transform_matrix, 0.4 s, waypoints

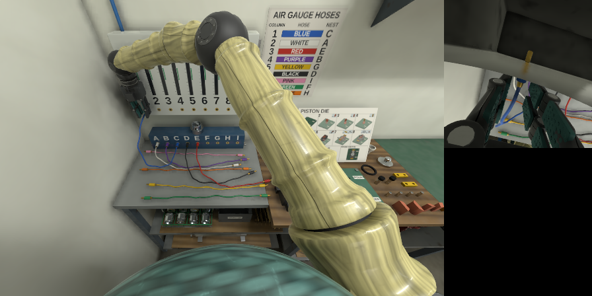R 880 230 1137, 9 -2 -100, -19 -98 0, 28. Base. Camera 131 -16 1563, 70 -14 -70, -19 -98 0
matrix: 0.979 -0.186 0.088 0.880 -0.185 -0.983 -0.017 0.230 0.089 0.001 -0.996 1.137; gripper: 0.028
base: 0.000 0.000 0.000

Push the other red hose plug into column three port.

matrix: 0.946 -0.325 0.017 0.829 -0.325 -0.946 -0.007 0.182 0.018 0.001 -1.000 1.176; gripper: 0.041
